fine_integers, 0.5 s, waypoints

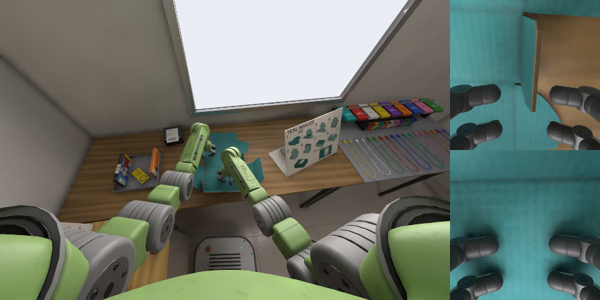R 479 -38 -1, 1 0 -100, 0 100 0, 41, tips 18 -29 130, 18 28 129, -18 28 130, -18 -28 130. L 638 109 37, 14 0 -99, 0 100 0, 40, tips 18 28 131, 18 -28 130, -18 -28 131, -18 28 130. Base. Camera 104 -2 835, 57 -1 -82, -2 -100 0
47865,-3766,-54,-12,31321,-16,4054,1837,-2879,12969,1842,2775,12927,-1842,2768,12954,-1842,-2826,12957,63811,10937,3721,-52,29995,27,4015,1844,2774,13051,1842,-2841,13044,-1842,-2808,13051,-1842,2836,13022,0,0,0

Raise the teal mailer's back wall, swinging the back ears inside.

47635,-3943,-771,15,31390,-3,4351,1837,-2878,13166,1842,3080,13270,-1842,3073,13196,-1842,-2926,13155,63844,10947,3706,-53,30001,26,2510,1844,2150,13054,1842,-1886,13039,-1842,-1831,13046,-1842,1877,13017,22,17,-1
